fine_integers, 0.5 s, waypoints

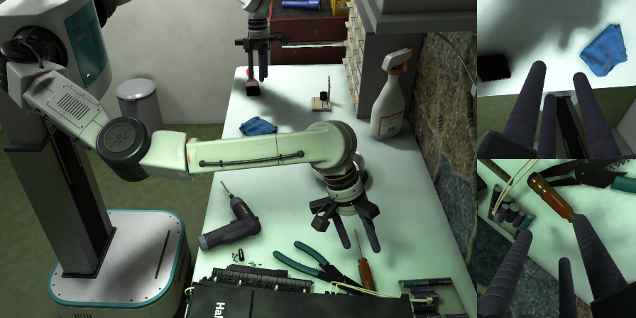R 845 -484 95, 34 -12 -93, -94 -6 -33, 59. L 590 217 122, 0 -21 -98, 31 -93 20, 41. Camera 690 -1130 808, -12 79 -61, 99 9 -7
84524,-48434,9535,-21251,20454,-4970,5860,58997,21653,12232,28969,4542,-520,4091

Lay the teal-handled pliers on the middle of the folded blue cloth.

85581,-50962,3375,-20984,19753,-5970,5860,58984,21601,12251,28969,4542,-520,4091
